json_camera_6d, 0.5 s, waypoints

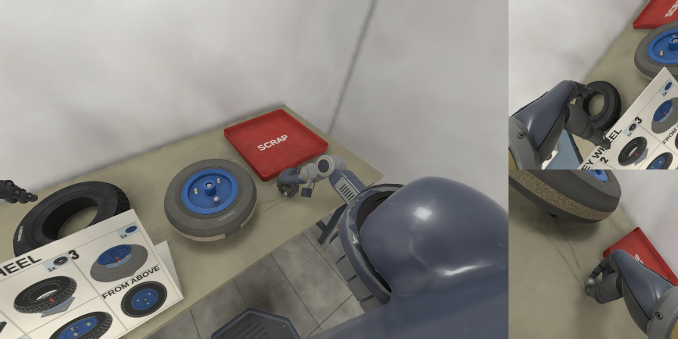R 124 92 774, 0 67 74, -84 -40 36, 5, tips 15 32 124, 16 60 125, 7 45 63, -10 43 56, -22 42 51. L -444 99 360, 0 67 74, 20 72 -66, 96, tips 15 12 123, 21 -106 124, 4 -106 125, -13 -107 122, -28 -104 102. Base. Camera 1455, 0 -67 -74
{"right": {"position": [0.124, 0.092, 0.774], "rotation": [-0.539, 0.624, -0.566, -0.842, -0.402, 0.359], "gripper": 0.005, "thumb": [0.015, 0.032, 0.124], "index": [0.016, 0.060, 0.125], "middle": [0.007, 0.045, 0.063], "ring": [-0.010, 0.043, 0.056], "little": [-0.022, 0.042, 0.051]}, "left": {"position": [-0.444, 0.099, 0.360], "rotation": [0.980, -0.150, 0.133, 0.201, 0.724, -0.660], "gripper": 0.096, "thumb": [0.015, 0.012, 0.123], "index": [0.021, -0.106, 0.124], "middle": [0.004, -0.106, 0.125], "ring": [-0.013, -0.107, 0.122], "little": [-0.028, -0.104, 0.102]}, "base": [0.000, 0.000, 0.000]}

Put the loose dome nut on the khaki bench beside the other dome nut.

{"right": {"position": [0.124, 0.092, 0.774], "rotation": [-0.539, 0.624, -0.566, -0.842, -0.402, 0.359], "gripper": 0.019, "thumb": [0.015, 0.023, 0.124], "index": [0.015, 0.070, 0.126], "middle": [0.007, 0.043, 0.065], "ring": [-0.010, 0.043, 0.059], "little": [-0.022, 0.041, 0.053]}, "left": {"position": [-0.444, 0.099, 0.360], "rotation": [0.980, -0.151, 0.132, 0.201, 0.724, -0.660], "gripper": 0.096, "thumb": [0.015, 0.012, 0.123], "index": [0.021, -0.106, 0.124], "middle": [0.004, -0.106, 0.125], "ring": [-0.013, -0.107, 0.122], "little": [-0.028, -0.104, 0.102]}, "base": [0.000, 0.000, 0.000]}
